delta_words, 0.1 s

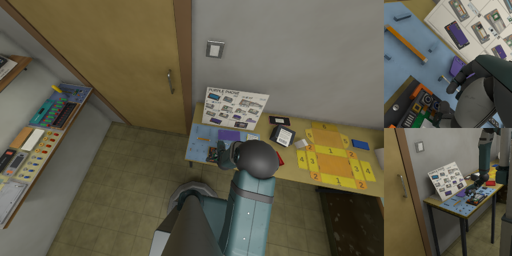R 182 880 230, 2 100 5, 21 -5 98, 8, tips 18 31 107, 18 63 108, 6 43 74. Base. Head 100 66. Camera 908, 0 91 41, 100 0 0

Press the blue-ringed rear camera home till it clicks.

R right 4 up 1 away 3 tipaway 1 close 1t500501500i500500500m500500500 B500500500 E499500
